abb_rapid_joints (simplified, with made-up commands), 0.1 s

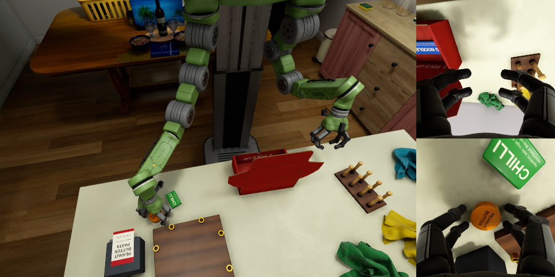R joints 25 41 14 37 148 104 57, 623 -455 17, 9 -4 -100, 43 90 0, 67, tips 19 -42 146, 18 42 147, -18 41 147, -18 -41 147. L joints 20 -33 73 87 67 -141 -49, 459 280 164, 34 -9 -94, 0 100 -10, 46, tips 18 31 130, 18 -31 130, -18 -31 130, -18 31 130. Torso joints 705. Base. Camera 951 -241 929, -61 3 -79, 9 100 -3
T_ROB_R: MoveAbsJ [25.5,40.8,13.9,37.0,147.5,103.8,57.5], v10, fine, tool0;
T_ROB_R: g_MoveTo 67.2;
T_ROB_R: Set_thumb [18.5,-41.6,146.3];
T_ROB_R: Set_index [18.4,41.6,146.7];
T_ROB_R: Set_middle [-18.4,41.5,146.6];
T_ROB_R: Set_ring [-18.4,-41.5,146.6];
T_ROB_L: MoveAbsJ [20.1,-33.2,73.5,86.7,67.2,-140.9,-48.6], v10, fine, tool0;
T_ROB_L: g_MoveTo 46.4;
T_ROB_L: Set_thumb [18.4,31.5,130.2];
T_ROB_L: Set_index [18.4,-30.9,130.1];
T_ROB_L: Set_middle [-18.4,-31.2,130.1];
T_ROB_L: Set_ring [-18.4,31.3,130.2];
Set_torso [705.1];
Set_base [0.0,0.0,0.0];

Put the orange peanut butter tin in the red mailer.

T_ROB_R: MoveAbsJ [25.5,40.7,13.9,37.1,147.6,103.7,57.5], v10, fine, tool0;
T_ROB_R: g_MoveTo 63.3;
T_ROB_R: Set_thumb [18.5,-38.6,146.3];
T_ROB_R: Set_index [18.4,38.7,146.7];
T_ROB_R: Set_middle [-18.4,38.5,146.5];
T_ROB_R: Set_ring [-18.4,-38.4,146.6];
T_ROB_L: g_MoveTo 46.2;
T_ROB_L: Set_thumb [18.4,31.4,130.3];
T_ROB_L: Set_index [18.4,-30.6,130.0];
T_ROB_L: Set_middle [-18.4,-31.3,130.0];
T_ROB_L: Set_ring [-18.4,31.6,130.3];
Set_base [0.2,0.2,0.0];
